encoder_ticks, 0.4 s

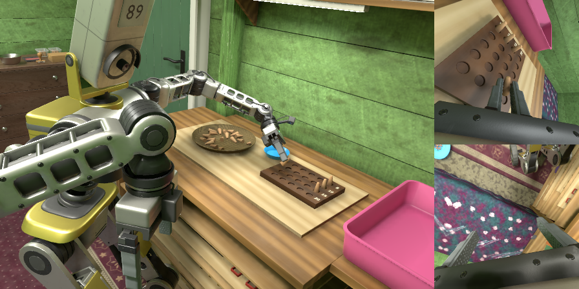R joints 160 75 -133 117 -65 106 -141, 318 -347 254, 0 0 -100, 0 100 0, 110. L joints 81 79 -99 80 -27 48 -38, 509 386 79, 51 -66 -54, -30 -73 61, 15. Torso joints 341. Base. Camera 487 -716 636, -18 88 -43, 97 23 6
3865,2903,540,3381,1312,3254,447,110,2975,2941,918,2957,1737,2596,1618,15,341,0,0,2048

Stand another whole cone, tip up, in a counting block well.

3865,2902,540,3379,1313,3255,446,110,2865,2830,1011,2959,1858,2456,1156,11,340,0,0,2048
